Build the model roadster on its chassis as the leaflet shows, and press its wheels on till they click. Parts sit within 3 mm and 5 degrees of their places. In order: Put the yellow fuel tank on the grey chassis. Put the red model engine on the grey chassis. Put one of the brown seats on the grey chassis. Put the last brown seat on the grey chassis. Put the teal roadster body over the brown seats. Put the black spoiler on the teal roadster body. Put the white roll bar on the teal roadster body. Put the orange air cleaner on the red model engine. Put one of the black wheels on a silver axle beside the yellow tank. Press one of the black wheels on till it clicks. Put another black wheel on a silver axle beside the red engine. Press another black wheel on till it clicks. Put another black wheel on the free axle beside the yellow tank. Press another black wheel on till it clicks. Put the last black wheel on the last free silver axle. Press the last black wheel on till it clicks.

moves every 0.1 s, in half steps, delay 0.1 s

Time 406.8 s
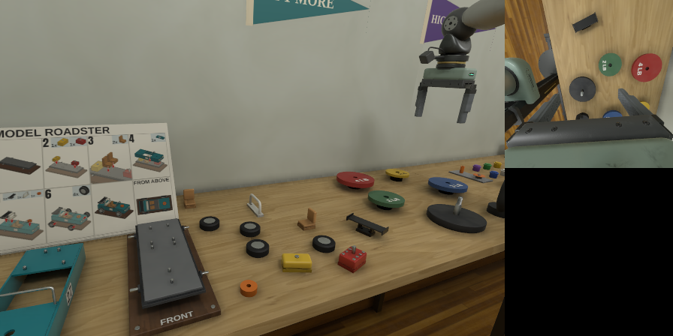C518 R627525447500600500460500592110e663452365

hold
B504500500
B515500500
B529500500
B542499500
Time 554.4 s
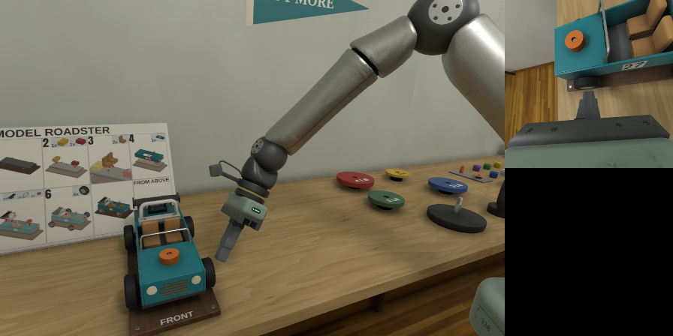C518 R486586372460583461463525589000e573477377

R519402517500500500540
R516410516500500500540
R513424512500500500535
R508446510
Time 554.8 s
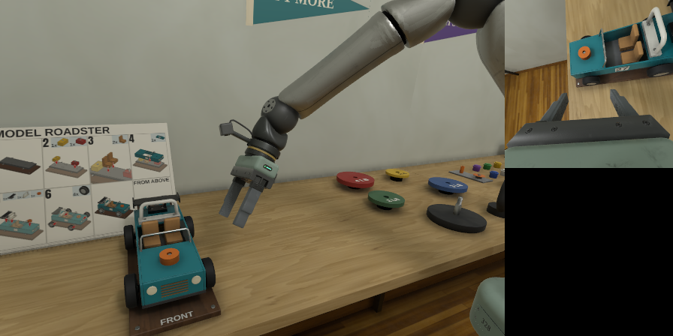C518 R490566376460583461463524590090e583468371

R504464505
R501484502
R500496500
hold
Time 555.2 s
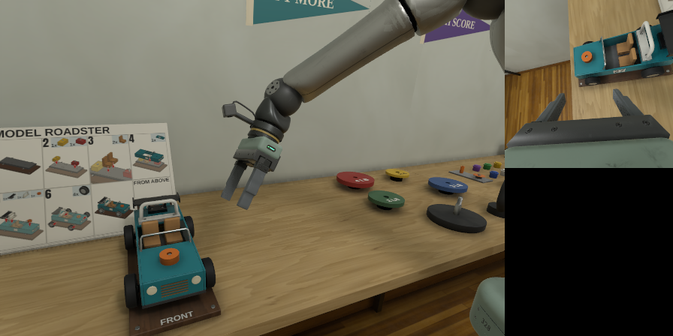C518 R491559377460583461463524590091e587465369

hold
hold
R500500500
hold
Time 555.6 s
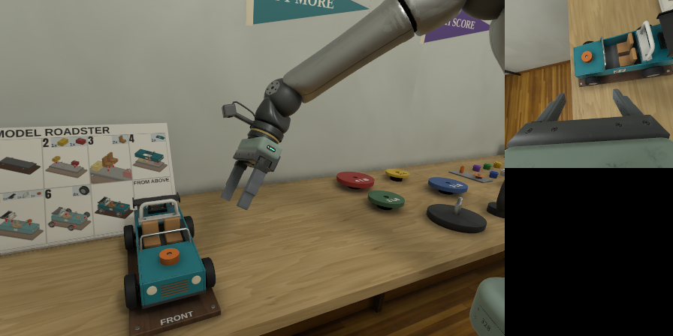C518 R491559377460583461463524590091e586465369

hold
hold
hold
hold
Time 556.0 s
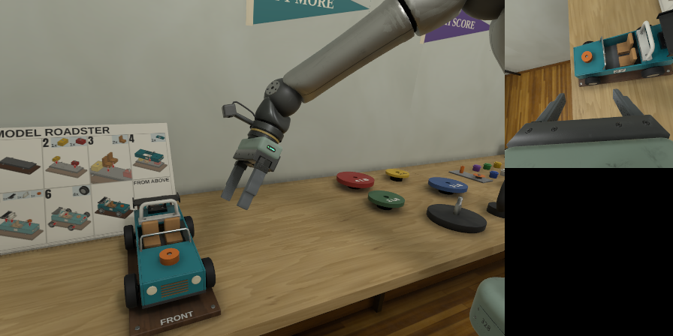C518 R491559377460583461463524590091e586465369

done
